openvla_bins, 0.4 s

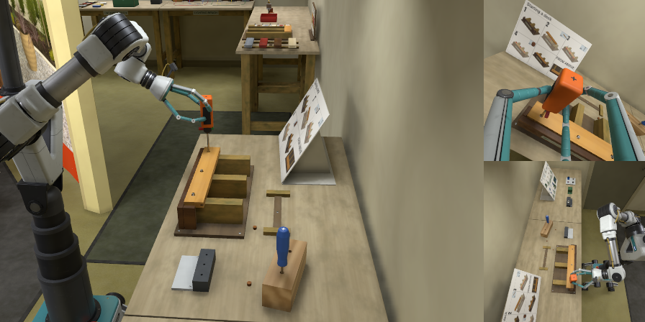R -123 -164 1567, 85 48 21, -3 44 -90, 40, tips 0 -35 198, 20 12 199, -16 13 199. Base. Camera 815, -2 -89 -45

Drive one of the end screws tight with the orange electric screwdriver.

128 128 129 128 128 128 31 127 126 130 117 134 123 146 131 120 128 128 128
